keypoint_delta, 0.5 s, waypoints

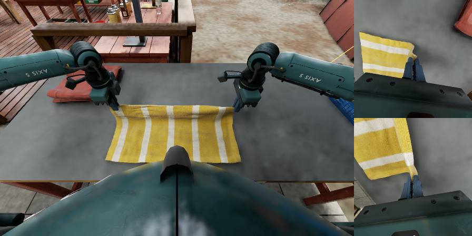R 224 409 367, 1 100 7, 0 -7 100, 5. L -236 410 377, 1 100 7, 0 -7 100, 4. Base. Head 0 52. Camera 1299, 0 79 61, 100 0 0

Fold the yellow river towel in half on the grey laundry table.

R499497449499500514499499505 L496497449501498506501499515 E499500
